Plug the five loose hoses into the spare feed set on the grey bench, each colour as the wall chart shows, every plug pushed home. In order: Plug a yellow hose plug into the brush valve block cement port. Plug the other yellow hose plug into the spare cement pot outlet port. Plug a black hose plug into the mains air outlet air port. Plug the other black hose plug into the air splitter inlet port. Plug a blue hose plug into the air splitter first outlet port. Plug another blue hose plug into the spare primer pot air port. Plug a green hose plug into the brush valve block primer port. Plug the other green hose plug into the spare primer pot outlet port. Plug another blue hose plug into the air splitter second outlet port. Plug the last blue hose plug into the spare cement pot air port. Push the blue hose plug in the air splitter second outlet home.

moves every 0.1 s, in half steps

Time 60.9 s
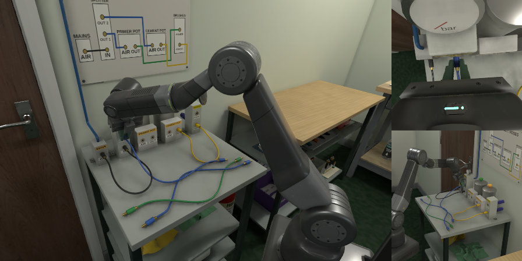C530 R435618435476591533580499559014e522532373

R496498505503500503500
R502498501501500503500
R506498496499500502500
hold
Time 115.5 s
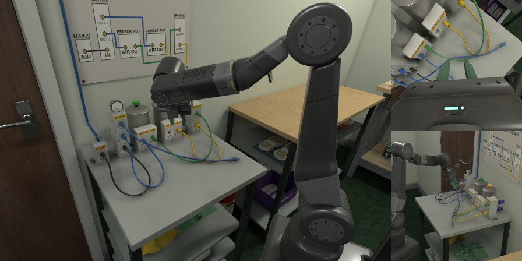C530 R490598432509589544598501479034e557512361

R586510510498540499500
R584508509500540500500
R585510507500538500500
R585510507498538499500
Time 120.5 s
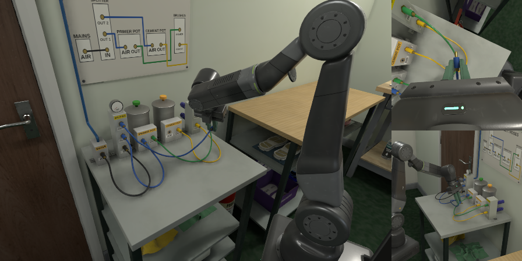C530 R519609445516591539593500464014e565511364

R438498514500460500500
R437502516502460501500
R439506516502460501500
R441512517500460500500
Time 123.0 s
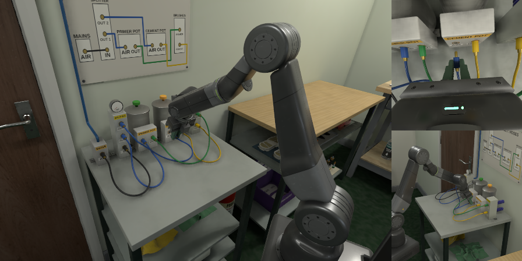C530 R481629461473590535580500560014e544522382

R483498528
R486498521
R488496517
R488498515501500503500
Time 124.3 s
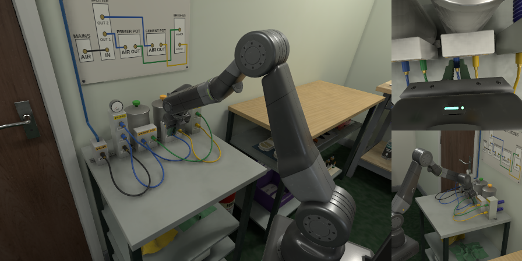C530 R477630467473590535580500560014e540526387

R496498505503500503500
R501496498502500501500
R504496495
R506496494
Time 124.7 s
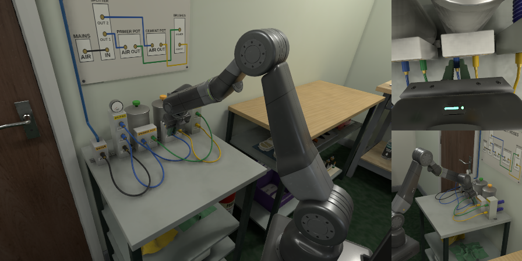C530 R477630467473590535580500560014e540525386

hold
hold
R505496493498502499510
hold
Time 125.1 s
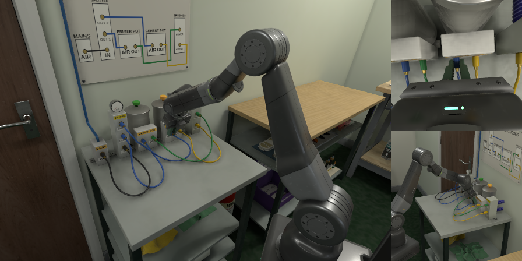C530 R477630467473590535580500560014e541525386

hold
hold
R504494495
R508478490
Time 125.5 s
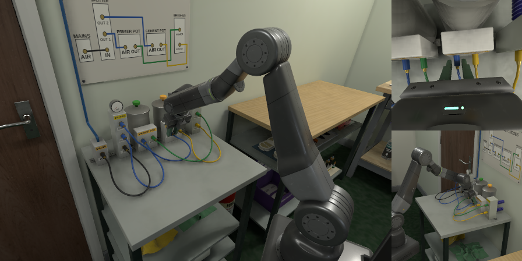C530 R478629466474590535580500560024e541525386

R516452480
R524428470
R527416465
R526410465498500499500
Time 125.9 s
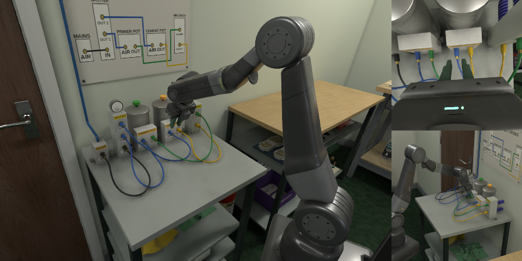C530 R482613460473590535580500560024e549518378

R526410463498500499511
R525412460
R524414456499500497500
R520418450
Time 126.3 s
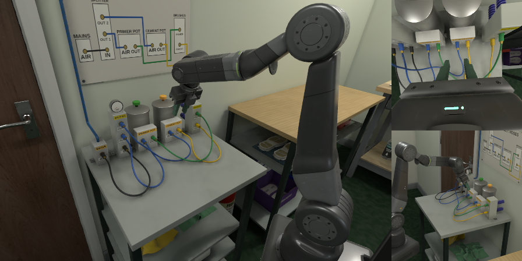C530 R487595451474590534580500560035e561512368

R513426445
R509442450
R506458460498500499500
R504478478
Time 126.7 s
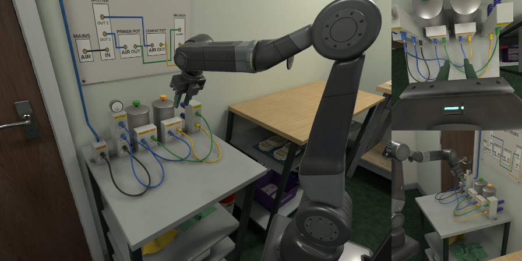C530 R489584442475591534580500560035e569510360

hold
hold
hold
hold
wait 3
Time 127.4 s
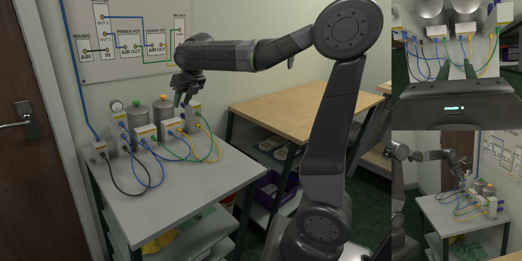C530 R489584442475591534580500560035e569510360

R477500487
R452502474
R427502461
R414502454
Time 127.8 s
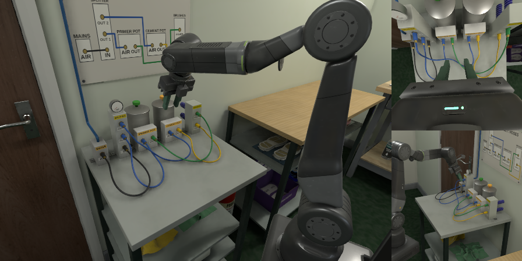C530 R477584436475591534580500560035e564510361

R406504453
R404508459
R405510470
R407514481
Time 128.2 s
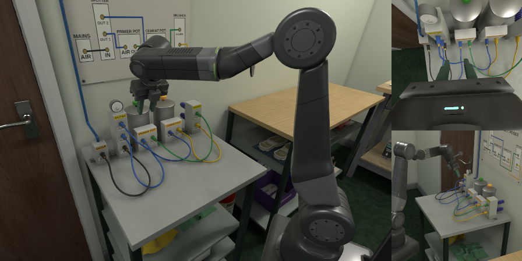C530 R457586428475591534580500560035e551514362

R410518495
R420520505
R438516512
R458510510
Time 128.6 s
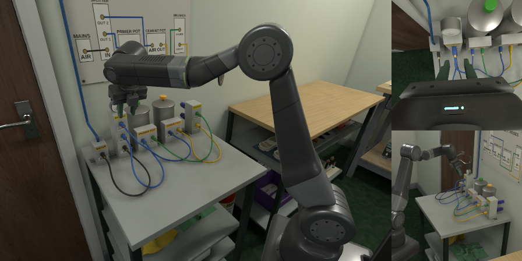C530 R441590429475591534580500560035e536521366

R479504505
hold
hold
hold
hold
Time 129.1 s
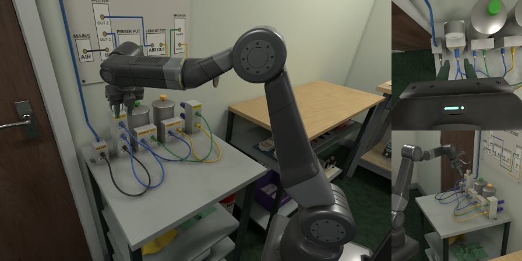C530 R439591430475591534580500560035e534523367

hold
hold
R504498501
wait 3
R496518505500500500489
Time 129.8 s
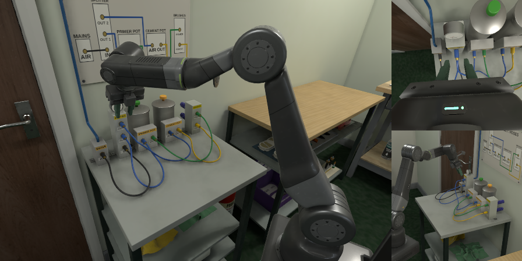C530 R439590430475591534580500560035e534523367

R491538512
R488548517
R489546517
R490540516
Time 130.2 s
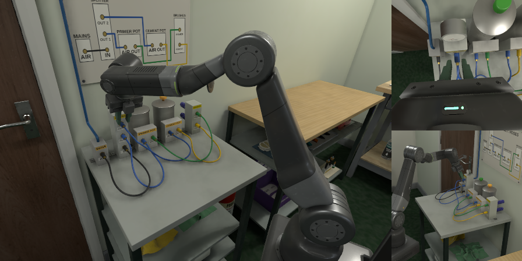C530 R436600433475591534580500560024e529526369

R491534512
R495520507
hold
hold
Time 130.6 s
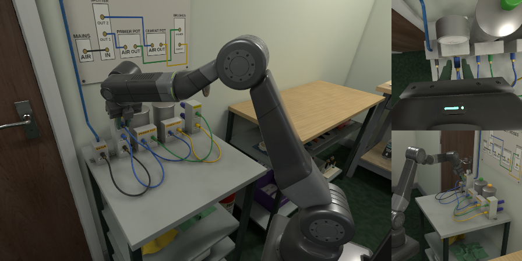C530 R435605435475591534580500560024e527528370

R503498499500500500477
hold
hold
hold
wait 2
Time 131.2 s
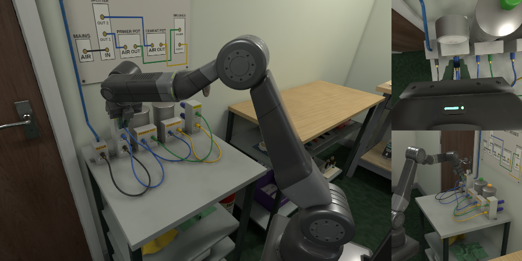C530 R435605435475591534580500560014e527528370

hold
hold
hold
hold
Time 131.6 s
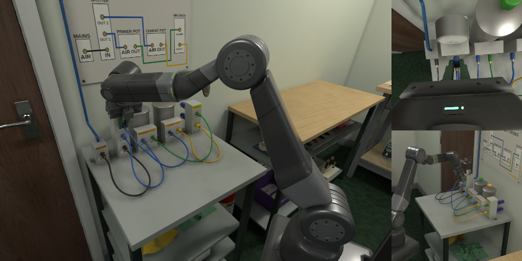C530 R435605435475591534580500560013e527528370

R495498507501498503500
R491498514
R487498519503500503500
R484498520505500504500
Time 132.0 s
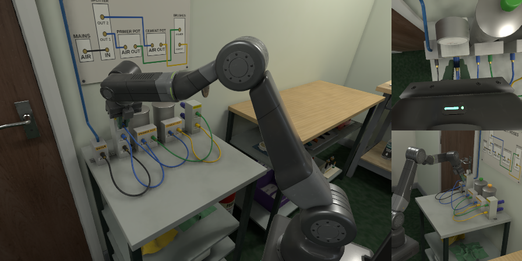C530 R435605435475591533580500560013e526529371

R484498522
R481498523
hold
R484498522
R489498513
